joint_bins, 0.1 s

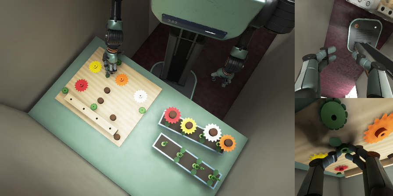R joints -54 27 114 -5 -36 -23, 214 -373 30, 45 -14 -88, 57 81 16, 10, tips 0 -14 145, 12 17 147, -12 10 144. L joints -59 3 114 0 -55 93, 54 254 -12, 0 3 -100, 1 -100 -3, 39, tips 0 29 145, 12 -28 147, -12 -28 147. Torso joints 907. Base. Camera 586 -19 1168, -24 -7 -97, -32 95 1

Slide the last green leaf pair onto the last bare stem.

128 131 135 134 123 121 0 128 128 128 128 128 128 128 128 128 128 128 128 128 128 128 80 128 128 128 128 128 128 128 128 128 128 128 128 128
